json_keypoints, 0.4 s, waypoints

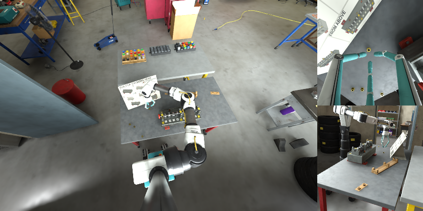R 591 -38 92, -1 -1 -100, -94 -35 1, 28, tips 0 -20 199, 18 10 199, -18 10 199. Base. Camera 47 -20 1138, 45 -10 -89, -23 -97 0
{"arm": {"points": [592.0, -37.3, 212.3, 613.5, -29.9, 92.0, 568.4, -46.7, 92.6], "thumb": [0.0, -20.2, 199.1], "index": [18.2, 10.0, 199.4], "middle": [-17.7, 10.2, 199.1]}, "base": [0.0, 0.0, 0.000]}

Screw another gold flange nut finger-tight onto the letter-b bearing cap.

{"arm": {"points": [595.2, -36.3, 132.9, 617.9, -27.7, 12.9, 573.1, -45.2, 12.8], "thumb": [0.0, -19.7, 198.9], "index": [18.0, 10.2, 199.4], "middle": [-17.6, 10.5, 199.0]}, "base": [0.0, -0.1, 0.000]}
